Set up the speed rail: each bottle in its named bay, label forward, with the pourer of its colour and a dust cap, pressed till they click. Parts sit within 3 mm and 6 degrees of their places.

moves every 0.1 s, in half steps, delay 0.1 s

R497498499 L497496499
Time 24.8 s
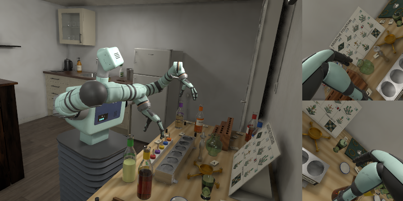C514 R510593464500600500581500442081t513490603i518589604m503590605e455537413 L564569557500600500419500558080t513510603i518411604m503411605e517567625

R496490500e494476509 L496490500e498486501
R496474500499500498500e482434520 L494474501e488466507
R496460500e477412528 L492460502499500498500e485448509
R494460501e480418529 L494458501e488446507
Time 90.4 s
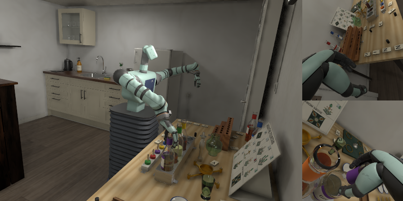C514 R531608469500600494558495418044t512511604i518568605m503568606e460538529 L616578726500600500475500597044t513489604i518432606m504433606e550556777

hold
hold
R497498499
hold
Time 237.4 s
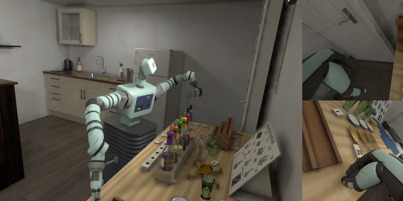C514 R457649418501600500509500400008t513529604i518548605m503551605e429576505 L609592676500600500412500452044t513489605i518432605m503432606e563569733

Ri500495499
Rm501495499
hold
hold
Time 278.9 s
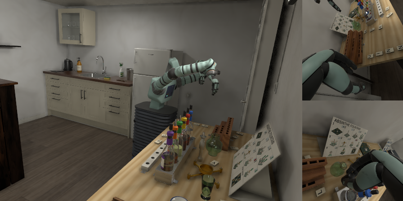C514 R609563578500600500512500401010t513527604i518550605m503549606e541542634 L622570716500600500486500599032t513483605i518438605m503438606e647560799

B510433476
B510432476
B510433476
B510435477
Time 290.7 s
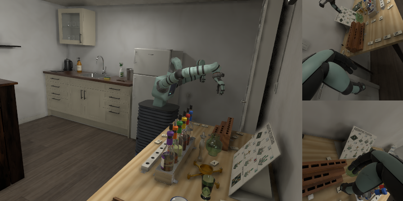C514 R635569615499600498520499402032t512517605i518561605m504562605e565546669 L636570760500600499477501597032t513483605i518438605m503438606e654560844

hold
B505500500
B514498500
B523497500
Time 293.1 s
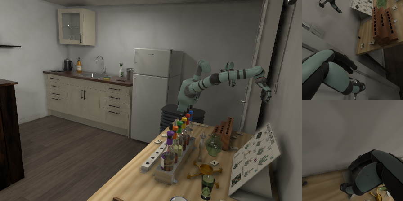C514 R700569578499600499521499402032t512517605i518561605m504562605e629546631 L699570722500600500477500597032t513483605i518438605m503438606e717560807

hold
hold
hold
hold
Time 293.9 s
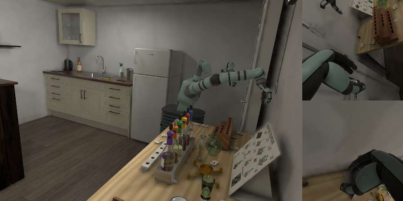C514 R702574578501600499520499402032t512517605i518561605m504562605e628548629 L700570722500600500477500597032t513483605i518438605m503438606e717560806

R512580504499508491500
R511590503500510488500
R507596500502510487500
R505596497503510489500
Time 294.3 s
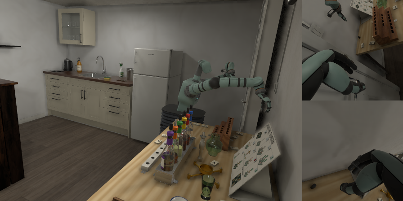C514 R705593578508600499513498401032t512517605i518561605m504562605e626556624 L700570722500600500477500597032t513483605i518438605m503438606e717560807

R501596495503510489500
R501596495500508488500
R502594492500508488500
R505592490503510489500
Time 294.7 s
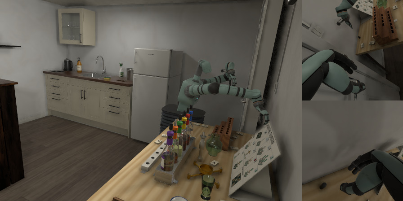C514 R706615577516599499505498400032t512517605i518561605m504562605e625566621 L700570722500600500477500597032t513483605i518438605m503438606e717560807

R512584488504508491500
R514570489502508492500
R515550493500506493500
R511528496500504496500
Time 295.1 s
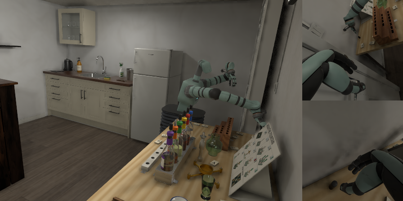C514 R709633574523597500499500400032t512517605i518561605m504562605e630575621 L700570722500600500477500597032t513483605i518438605m503438606e717560806

R506510499
R501498502499500498500
hold
hold
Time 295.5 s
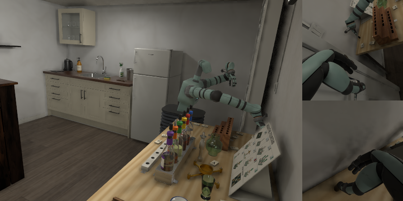C514 R711636573524597499498500400032t512517605i518561605m504562605e631577621 L700570722500600500477500597032t513483605i518438605m503438606e717559807

hold
hold
R499496503
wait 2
R499510503
R499526503
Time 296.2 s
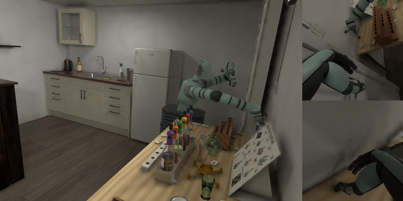C514 R711636573524597499498500400032t512517605i518561605m504562605e631578621 L700570722500600500477500597032t513483605i518438605m503438606e717559807

R498540501
R499546503t500504500i500498500m500498500
R498540504t500506500i500495500m500495500
R497526502
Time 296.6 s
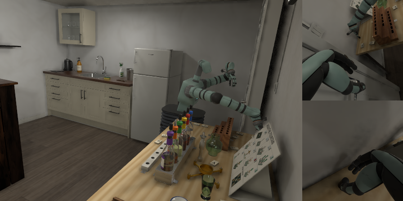C514 R712646573524597499498500400029t512519605i518560605m504561605e633583622 L700570722500600500477500597032t513483605i518438605m503438606e717560807

R498512504t500505500i500495500m500495500
R498500504t500505500i500495500m500495500
Rt500505500i500495500m500495500
Rt500505500i500495500m500495500
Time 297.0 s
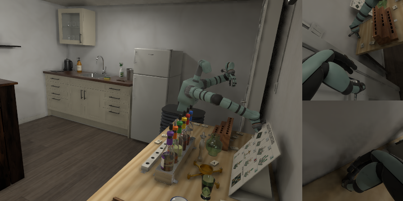C514 R711649573524597499498500400016t512525605i518554605m504555605e633584622 L700570722500600500477500597032t513483605i518438605m503438606e717559807

Rt500505500i500495500m500495500
Rt500501500i499500500m500495500
Rt501505498i499498499m500500499
Rt501509497i499495498m500499499
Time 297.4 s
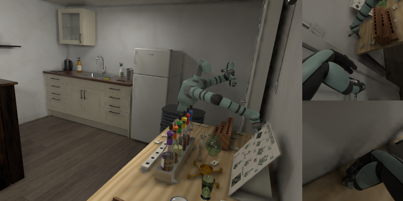C514 R711649573524597499498500400012t512527605i518552606m504551606e633584622 L700570722500600500477500597032t513483605i518438605m503438606e717560807

R498494504t501510497
R498484504m500498499
R497470502500498500500t500508498
R489452509499494503500
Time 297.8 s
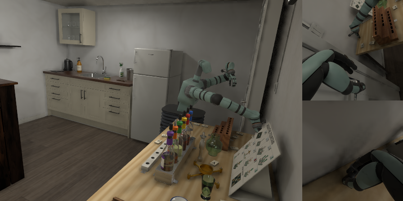C514 R711647573524597499498500400010t513529605i518551605m503552605e632582621 L700570722500600500477500597032t513483605i518438605m503438606e717560807

R480438514499490505500i500494498
R473422521497486507500
R469410526497484507500t500509497m500497499
R470404528498484508500t501510497i499493498m500496499
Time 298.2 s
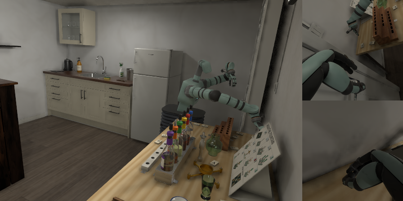C514 R707633576521598499507498400010t512529605i518551605m503552605e623571619 L700570722500600500477500597032t513483605i518438605m503438606e717559807

R475402524499482510500t501511496m500496498
R481400523499482510500
R485398521498482508500
R488396519498484508500t500510497
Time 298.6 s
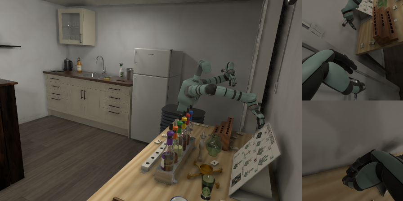C514 R702612581514599500520497402009t512530604i517551605m503552605e616561619 L700570722500600500477500597032t513483605i518438605m503438606e717560806

R492398519498484508500
R494398518498482508500t500506498i500495498m501497499
R493396516499482510500i500496499
R491398517499482510500
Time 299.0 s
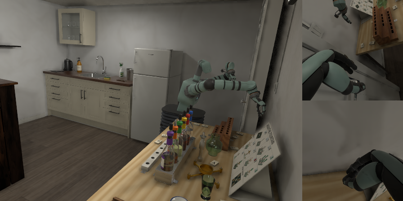C514 R700587585507600500534498406010t512529604i518550605m504552605e615552622 L700570722500600500477500597032t513483605i518438605m503438606e717560806

R490400518500482507500
R487408517500484507500
R486420515500486507500
R487442513499490505500
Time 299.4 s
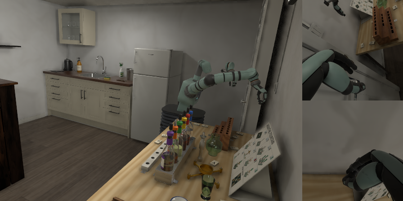C514 R698570588502600500545500411010t512529604i518551605m504552605e616545626 L700570722500600500477500597032t513483605i518438605m503438606e717560806

R490462511499494503500
R494480506
R497492502
hold
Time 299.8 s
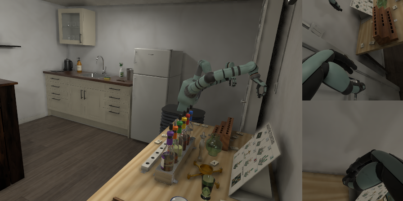C514 R696563589500600501548500412010t512529604i518551605m504552605e616543627 L700570722500600500477500597032t513483605i518438605m503438606e717560806

hold
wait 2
B497501497
B488505490
B475511480
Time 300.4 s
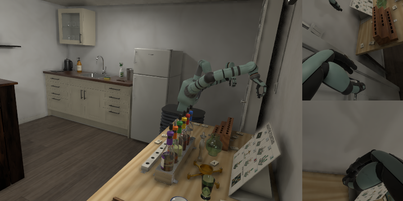C514 R694564588500600501547501412010t512529604i518551605m504552605e612543629 L699571721499600500478500598032t513483605i518438605m503438606e717560807

B463517470
B454521462
B448524458
B446525456
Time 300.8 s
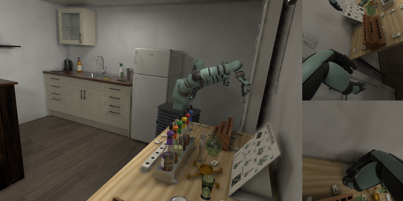C514 R660562597501600500537500407010t512529604i518551605m504552605e585543644 L680570729500600499489501599032t513483605i518438605m503438606e708559811

B448524457
B454521461
B462518468
B472513477
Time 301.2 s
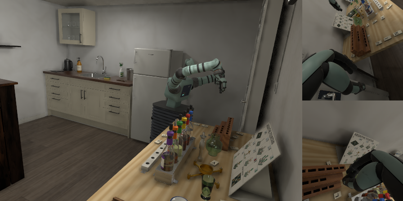C514 R628563609500600500526500403010t512529604i518551605m504552605e560543664 L663570737500600500500500600032t513483605i518438605m503438606e701560814

B484507487
B495500496
B500493500
B501485501
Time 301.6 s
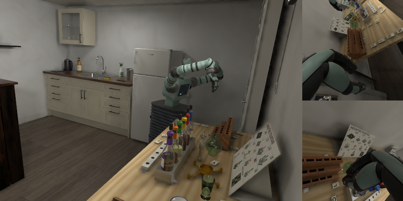C514 R622563611500600500524500403010t512529604i518551605m504552605e555543668 L660570738499600499503501600032t513483605i518438605m503438606e698560814

B500477500
B499470500
B498464500
B498457500
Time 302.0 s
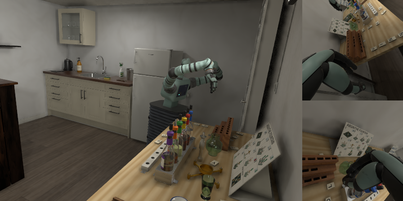C514 R613563601500600500524500403010t512529604i518551605m504552605e545543658 L651570729500600499503501600032t513483605i518438605m503438606e690559805

B499451500
B499446500
B498441500
B497437500
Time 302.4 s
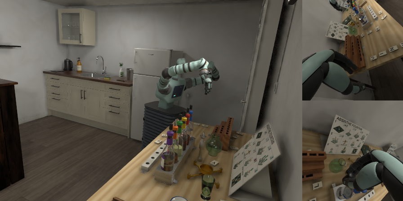C514 R598563583500600500524500403010t512529604i518551605m504552605e530543641 L636570711499600500503500600032t513483605i518438605m503438606e674560788

B497434500
B498432500
B498430500
B497429500
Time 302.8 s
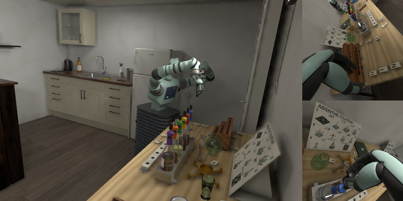C514 R577563561500600500524500403010t512529604i518551605m504552605e510543619 L615570689500600500503500600032t513483605i518438605m503438606e654560766

B497429500
B498430500
B498432500
B498435500
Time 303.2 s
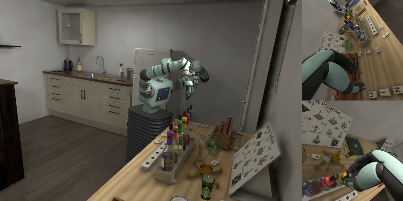C514 R554563535500600501524500403010t512529604i518551605m504552605e489543596 L592570663500600500503500600032t513483605i518438605m503438606e634560743

B498438500
B498442500
B498447500
B498452500
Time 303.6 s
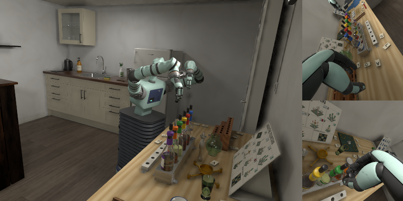C514 R539563519500600501524500403010t512529604i518551605m504552605e472543577 L577570646500600500503500600032t513483605i518438605m503438606e616560724

B498458500
B499464500
B499472500
B499479500
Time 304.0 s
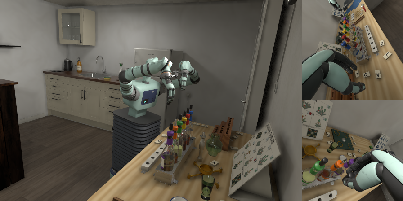C514 R528563507500600501524500403010t512529604i518551605m504552605e461543565 L566570634500600500503500600032t513483605i518438605m503438606e605560712

B499487500
B500494500
B507497500
B520495500
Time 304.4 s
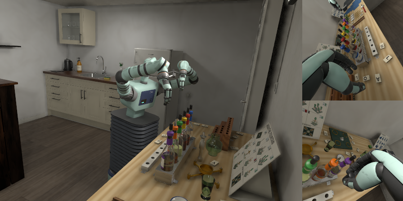C514 R526562504501600500524500403010t512529604i518551605m504552605e459543561 L564570632500600499503501600032t513483605i518438605m503438606e604560709

B532491501
B540489501
B541489500
B533491499
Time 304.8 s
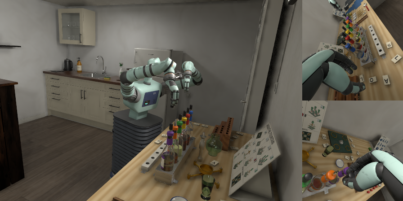C514 R539565487500600501524501403010t512529604i518551605m504552605e469543548 L576571614499600500503500600032t513483605i518438605m503438606e613560695

B519495500
hold
hold
hold
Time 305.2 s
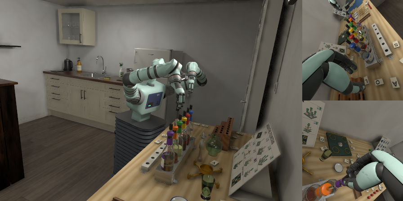C514 R538562487501600500524500403010t512529604i518551605m504552605e470543544 L576570614500600499502501600032t513483605i518438605m503438606e616559691

hold
hold
hold
hold
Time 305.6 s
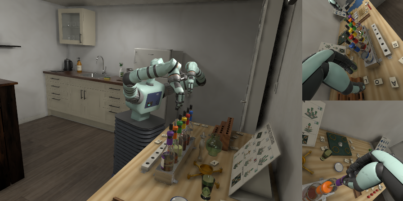C514 R540564485500600501524501403010t512529604i518551605m504552605e472543544 L577571613499600500503500600032t513483605i518438605m503438606e616560691

Rt501506498i500495498m500496498
hold
hold
R502504499501500497500
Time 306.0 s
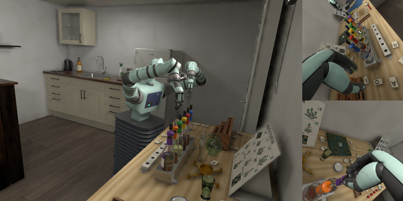C514 R539563487500600500524500403010t512528604i518549605m503551604e471543544 L576570614500600500503500600032t513483605i518438605m503438606e616560691

R502510499502500492500
R497518499502500485500
R491526501505500481500
R489528502505500478500
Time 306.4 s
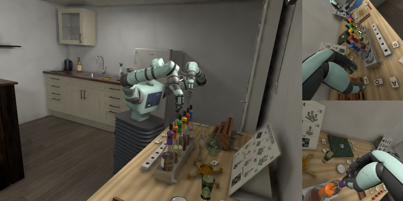C514 R539568486510599503524500403010t512528604i518549605m503551604e466547542 L577570613500600500503500600032t513483605i518438605m503438606e616560691

R491528501505500478500
R494522501504500484500
R495512503503500489500
R498504504501500495500
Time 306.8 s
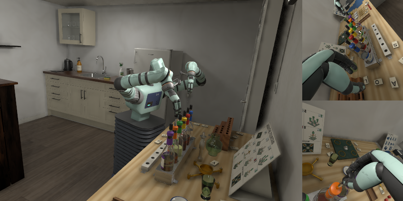C514 R538573485523597505524500403010t512528604i518549605m503551604e459551540 L577570613500600500502500600032t513483605i518438605m503438606e616560691

hold
hold
hold
R500498504502500503500
R500502504505498504500
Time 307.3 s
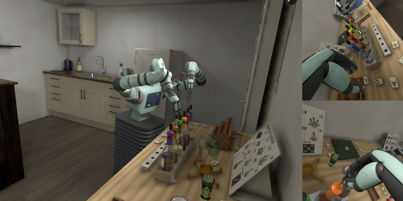C514 R538573486523597506524500403010t512528604i518549605m503551604e459551540 L577570613500600500503500600032t513483605i518438605m503438606e616560691

R502506503506498506500
R501508502506500506500
R500512504
R500514504
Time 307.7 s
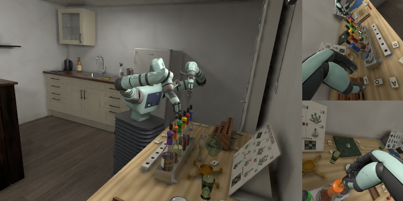C514 R538576486519598510524506403010t512528604i518549605m503551604e461551540 L577570613500600500502500600032t513483605i518438605m503438606e616560691

R498518504
R498522504
R499520503
R499514503t501506499i499497499m500498499
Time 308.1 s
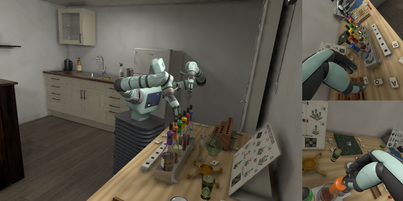C514 R538581486519598510524505403010t512528604i518549605m503551604e459553539 L577570613500600500503500600032t513483605i518438605m503438606e616560691

Rt500502500i500499500m500499500
R499498503t500499500i500501500m500501500
Ri500501500m500502500
Rt500498500i500502500m500503500
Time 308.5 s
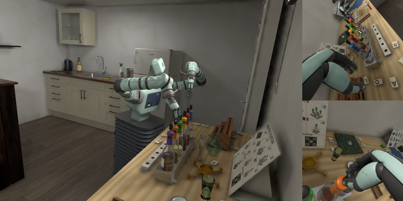C514 R538582486519598510524505403012t512526605i518550605m503552604e459554539 L577570614500600500502500600032t513483605i518438605m503438606e616560691

Rt500498500i500503500m500503500
Rt500494500i500506500m500506500
Rt500492500i500509501m500507501
hold
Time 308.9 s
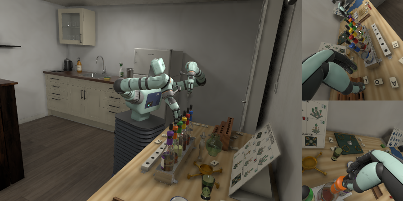C514 R538582486519598510524506403021t512523605i518555605m503557604e459554539 L577570613500600500503500600032t513483605i518438605m503438606e616560691

Ri500505500
hold
Rm500501500
R499494503
R499486503499500503500
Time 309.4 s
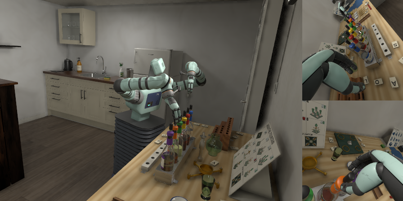C514 R538582486519598510524506403031t512518605i518562605m503561605e459554539 L577570613500600500503500600032t513483605i518438605m503438606e616560691

R500476500498500504500
R501470495494500509500
R504470488492500514500
R507478484490500518500
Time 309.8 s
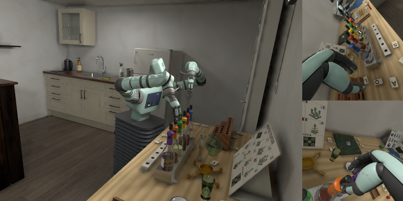C514 R538578484514599508524504403032t512518605i518562605m503562605e464551540 L577570613500600500502500600032t513483605i518438605m503438606e616560691

R506486482489500521500
R503496486490500518500
R502504492493500511500
R501508497
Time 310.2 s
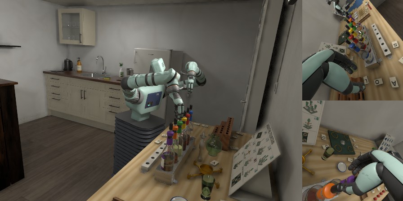C514 R539576480501600501524501403032t512518605i518562605m503562605e471549540 L577570613500600500503500600032t513483605i518438605m503438606e616560691

R498512501
R499514498
R500518496t500499500
R500524493
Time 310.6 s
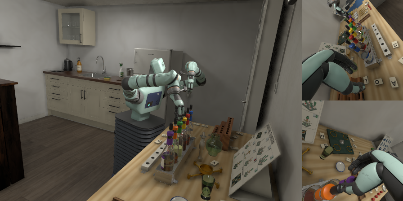C514 R540578480500600500524500403031t513518604i518562605m503562605e471550540 L576570614500600499502501600032t513483605i518438605m503438606e616560691

R499528491
R499528491t500498501
hold
hold
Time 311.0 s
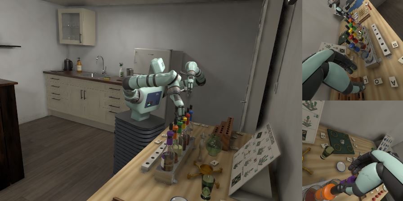C514 R540578480501600501524501403031t512518604i518562605m503562605e472550540 L577570615500600499502501600032t513483605i518438605m503438606e616560691

hold
R497512495
R495498499t501498502
R490476503
